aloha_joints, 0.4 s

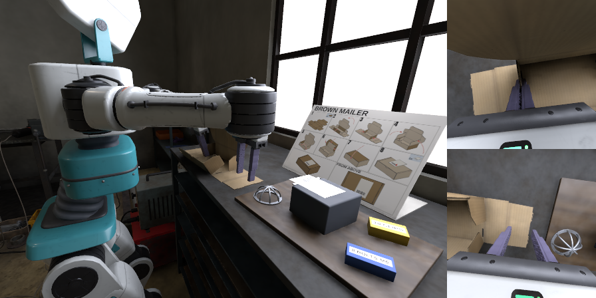R joints 91 44 -89 100 93 -88 53, 469 -187 39, 0 8 -100, 4 -100 -8, 55. L joints 93 41 -98 116 71 -80 80, 472 151 18, 31 1 -95, 4 -100 0, 3. Torso joints 342. Base. Camera 68 -731 324, 48 83 -28, 87 -49 1
[1.619, 0.717, -1.706, 2.026, 1.246, -1.400, 1.395, 0.02, 1.580, 0.771, -1.552, 1.741, 1.628, -1.534, 0.928, 0.43, 0.342, 0.000, 0.000, 0.000]

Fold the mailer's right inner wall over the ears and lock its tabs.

[1.592, 0.708, -1.725, 2.002, 1.235, -1.374, 1.380, 0.03, 1.550, 0.760, -1.562, 1.719, 1.605, -1.509, 0.915, 0.43, 0.340, 0.000, 0.000, 0.000]
